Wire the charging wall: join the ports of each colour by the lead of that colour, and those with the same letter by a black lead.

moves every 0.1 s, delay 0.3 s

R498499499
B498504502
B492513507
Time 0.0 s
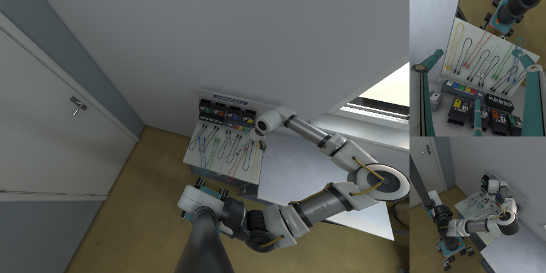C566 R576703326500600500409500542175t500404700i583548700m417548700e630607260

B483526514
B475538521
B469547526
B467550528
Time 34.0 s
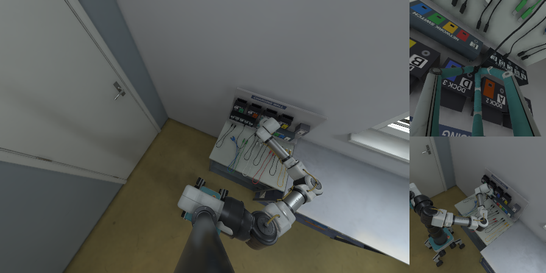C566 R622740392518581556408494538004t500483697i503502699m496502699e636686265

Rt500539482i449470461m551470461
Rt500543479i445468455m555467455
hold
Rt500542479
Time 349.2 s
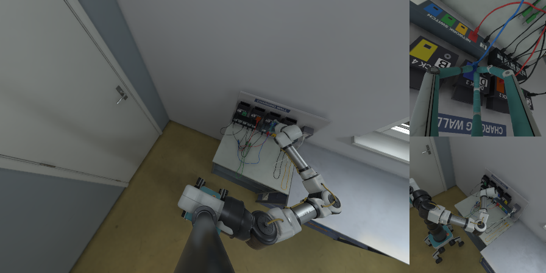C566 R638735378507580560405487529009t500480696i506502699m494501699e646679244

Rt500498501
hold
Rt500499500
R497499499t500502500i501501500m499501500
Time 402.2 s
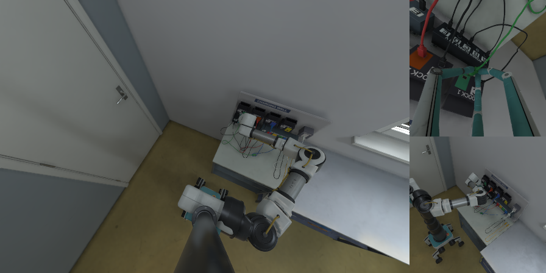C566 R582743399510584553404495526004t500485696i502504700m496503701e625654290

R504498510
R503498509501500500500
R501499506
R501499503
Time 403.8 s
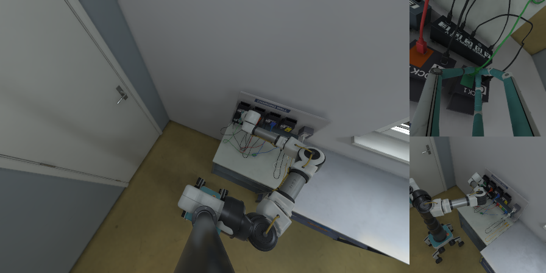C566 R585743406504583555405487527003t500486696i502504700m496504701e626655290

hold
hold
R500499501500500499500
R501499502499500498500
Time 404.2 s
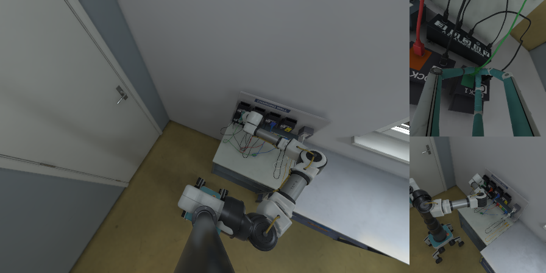C566 R585743406501582557405483527003t500486696i502504700m496504701e627656288

R500499502499500497500
R500499502498500496500
R500499502499500496500
hold
hold
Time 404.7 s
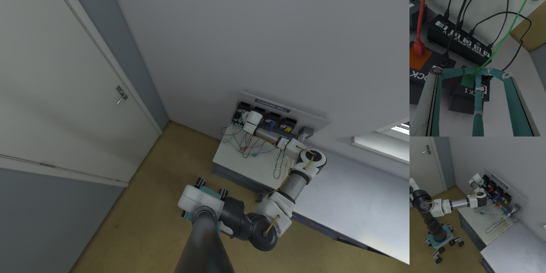C566 R585743406502583556405484527003t500486696i502505700m496504701e626656289

hold
R503499503
R504498504500500500500
R505498506
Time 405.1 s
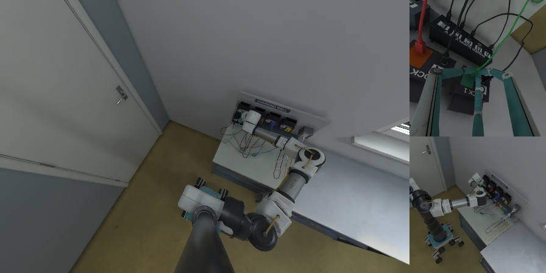C566 R585743406504583555405487527003t500486696i502505700m496504701e626655290

R506498508501500501500
hold
R505499506
hold
hold
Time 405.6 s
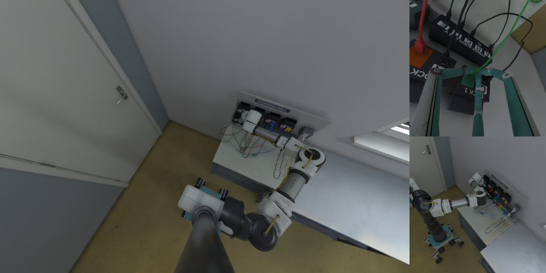C566 R586743407503583555405486527003t500486695i502505700m497504701e626655290

R505498506
R506497508
R507497510
R508497512501500500500
R508497512m557464452
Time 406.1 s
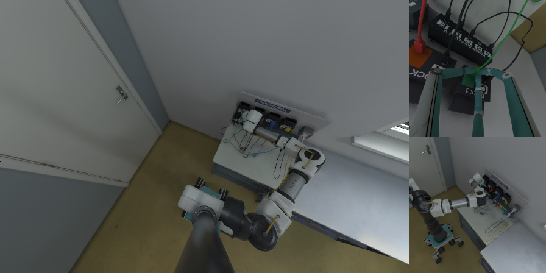C566 R586743407502583555405485527003t500486695i502505700m497504701e626656290

R507498510
R504499506m555464453
R502499502
R501500500
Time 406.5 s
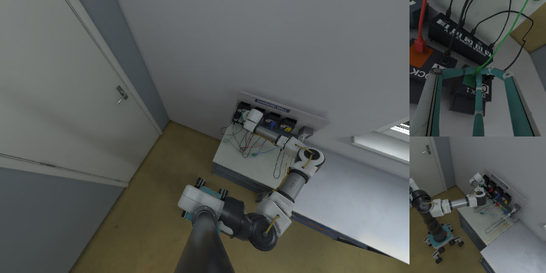C565 R587743409502583555405484527004t500487695i505505701m499505700e626656291

R501500500
hold
hold
R502499502
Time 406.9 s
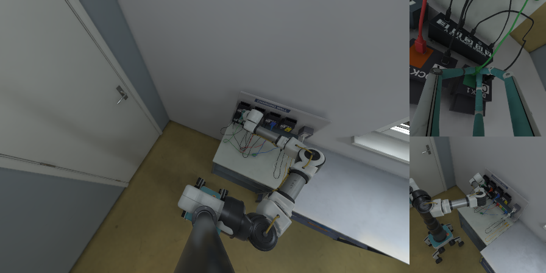C566 R587743408502583556405484527004t500487695i504505701m499505700e626656290

R503498503
R504498505502500502500
R506498507503500504500
R508499507504500505500
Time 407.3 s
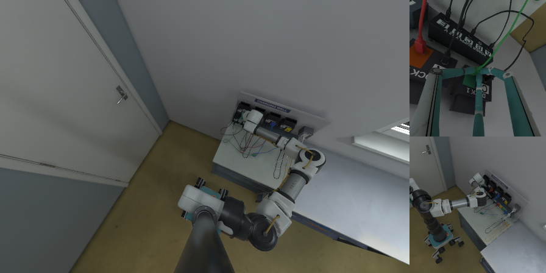C566 R587743407502583556405484526004t500487695i504505701m499505700e627656289

R508499507503500504500
R506498508501501500500
R503496508500501497500i440463451
R501497507501501499500
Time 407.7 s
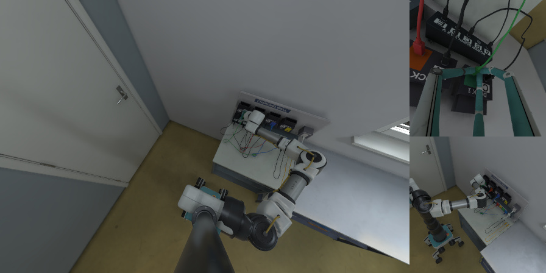C565 R588743408497582558406479526004t500488695i505506701m500506700e628657288

R502499506502500503500
R503500506502500502500
R502500505500500497500
R499499501498500493500e494492507
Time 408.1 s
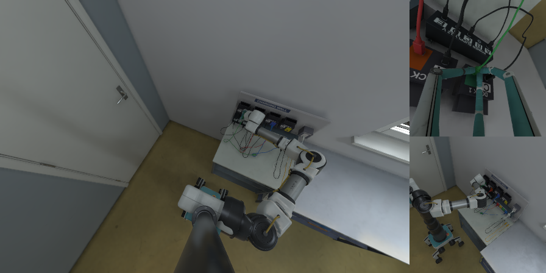C565 R588743409497581558406477527004t500487695i506505701m500505700e628658288

R497498497497500492500
R497498497498500494500
R498498497499500496500
R498498497
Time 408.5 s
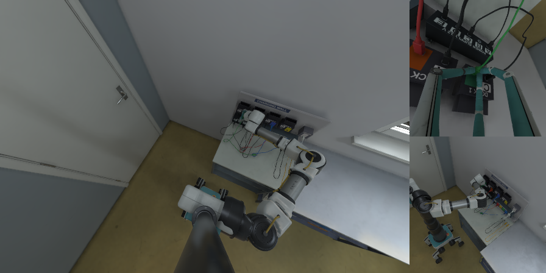C566 R587743408500582557405481527004t500487695i505505701m499505700e627657289

hold
hold
Rt500488500i498496498m497497499
Rt500483500i501498499m495498500
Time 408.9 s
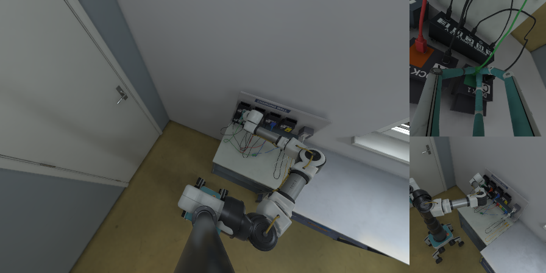C566 R587743407502583556405484527004t500487695i505505701m499505700e626656288

Rt500484500
Rt500493501
Rt500505501i500497499m500497499
Rt500508501i500494498m501495498
Rt500507500i499492498m502494497
